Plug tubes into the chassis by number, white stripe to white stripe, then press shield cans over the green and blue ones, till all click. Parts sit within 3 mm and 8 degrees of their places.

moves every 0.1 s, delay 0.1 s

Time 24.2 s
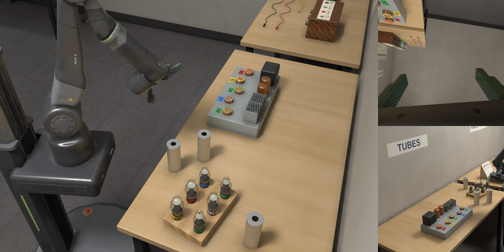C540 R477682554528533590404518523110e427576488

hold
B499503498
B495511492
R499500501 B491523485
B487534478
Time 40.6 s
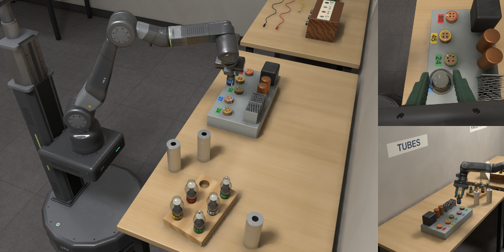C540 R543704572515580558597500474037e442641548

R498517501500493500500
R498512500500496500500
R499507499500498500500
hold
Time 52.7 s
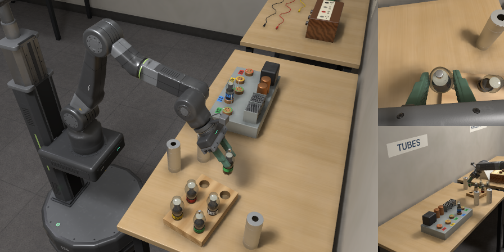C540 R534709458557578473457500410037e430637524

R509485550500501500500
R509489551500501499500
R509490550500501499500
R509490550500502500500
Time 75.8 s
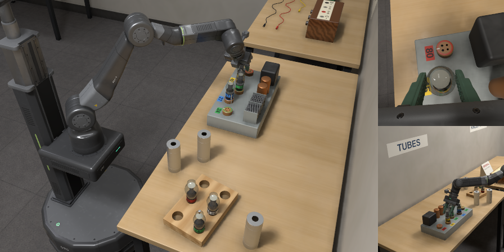C540 R560719608528582550588499452066e452650566

hold
hold
R497496497
R495489493
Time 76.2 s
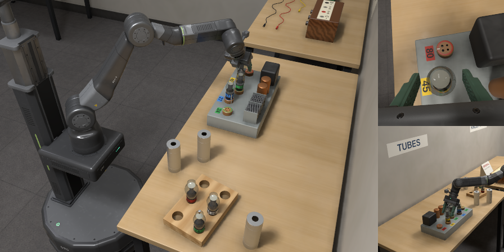C540 R560718608528582550588499452067e453651566

R492479488501500500500
R488471482
R486467475
R484469468500502500500
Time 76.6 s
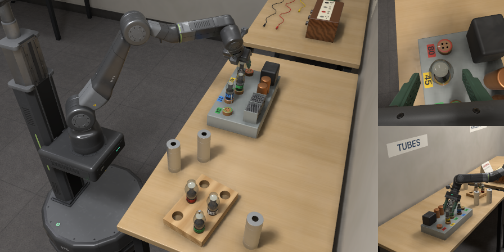C540 R557710603528581551588500452067e448647563

R482475462500504500500
R481484456500506500500
R481493452500507500500
R481499449500508500500
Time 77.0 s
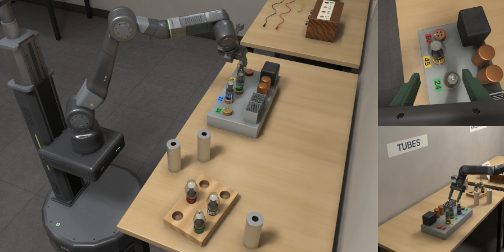C540 R550700586531581549585500447067e439639555

R481502448500509500500
R480503448500509500500
R481503448500509500500
R481503448500509500500
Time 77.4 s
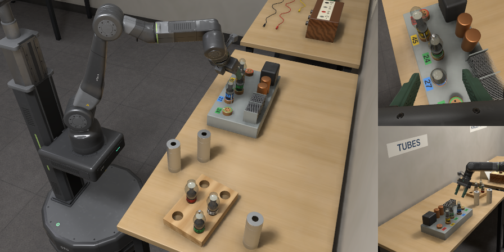C540 R542700563537581545577500437067e429634547

R481504448500509499500
R481504449500509499500
R481503448500509500500
R481503448500508500500
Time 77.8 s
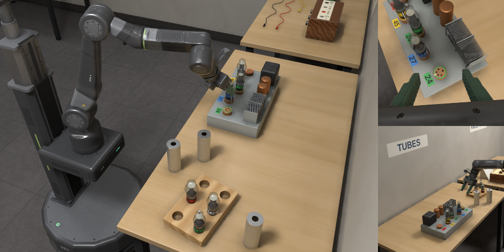C540 R534702540544580540568500426067e421631541

R481504448500508500500
R481503449500509500500
R481504449500509500500
R481504448500509499500
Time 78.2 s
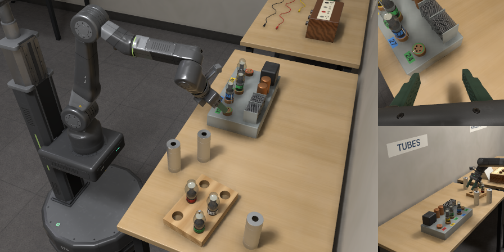C540 R526704517549580535557500418067e417630536

R481504448500509499500
R481503448500509500500
R481504449500509500500
R481504449500509500500
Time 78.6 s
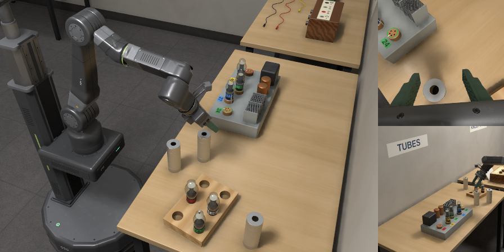C540 R518706493554579528546500411067e415630530

R481503448499509500500
R481503448499510499500
R481504449500510499500
R481503449500509500500
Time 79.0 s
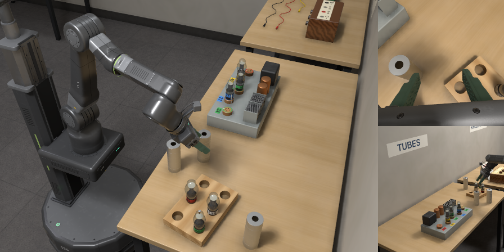C540 R511708469558579520532500405067e415632522

R481504449500509500500
R481504449500509499500
R481504448499509499500
R481503448499509500500
